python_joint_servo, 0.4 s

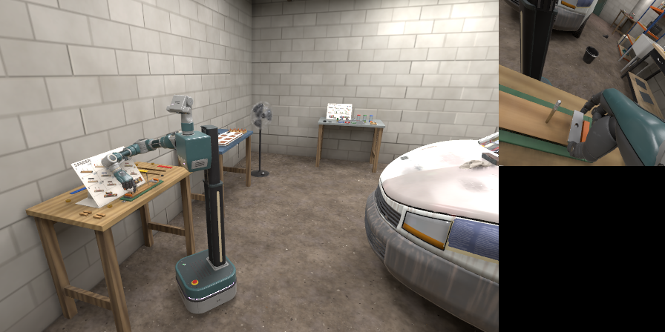R joints 65 57 -73 102 113 -87 -74, 407 -167 54, -12 -8 -99, -49 87 -1, 36, tips 15 12 124, 15 81 125, 6 45 63, -10 43 56, -22 42 51. Torso joints 696. Base. Camera 595 1578 768, -50 -80 -33, -85 53 0
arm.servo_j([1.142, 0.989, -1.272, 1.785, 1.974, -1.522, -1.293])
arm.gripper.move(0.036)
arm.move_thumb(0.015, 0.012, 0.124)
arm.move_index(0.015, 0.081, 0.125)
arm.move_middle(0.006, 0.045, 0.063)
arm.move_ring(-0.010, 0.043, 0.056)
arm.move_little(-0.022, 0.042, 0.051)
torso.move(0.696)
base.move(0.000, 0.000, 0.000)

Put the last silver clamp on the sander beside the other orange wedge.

arm.servo_j([1.144, 0.988, -1.310, 1.773, 1.969, -1.493, -1.318])
arm.gripper.move(0.021)
arm.move_thumb(0.014, 0.024, 0.123)
arm.move_index(0.016, 0.070, 0.124)
arm.move_ring(-0.010, 0.042, 0.056)
